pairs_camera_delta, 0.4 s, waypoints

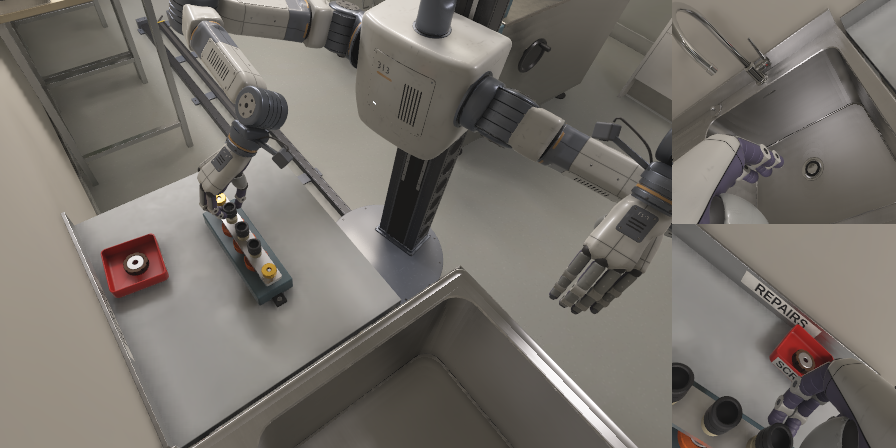R -217 -34 889, -5 58 81, -82 44 -37, 20, tips 15 28 124, 24 63 125, 7 62 125, -10 43 56, -22 41 51. L 365 70 665, -5 58 81, 67 -58 46, 96, tips 15 12 123, 21 -106 124, 4 -106 125, -13 -107 122, -28 -104 102. Base. Camera 1673, 5 -58 -81

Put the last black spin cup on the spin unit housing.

R: position x=-1 y=+5 z=+9 rotation rx=+0.1 ry=+0.2 rz=+0.0 grip=-15 thumb thumb_x=+0 thumb_y=+12 thumb_z=-3 index index_x=-1 index_y=-5 index_z=-1 middle middle_x=+0 middle_y=-6 middle_z=-2 ring ring_x=+0 ring_y=+0 ring_z=+0 little little_x=+0 little_y=+0 little_z=+0 | L: position x=+0 y=+0 z=+0 | base forward=+0 left=+0 turn_left=+0.0
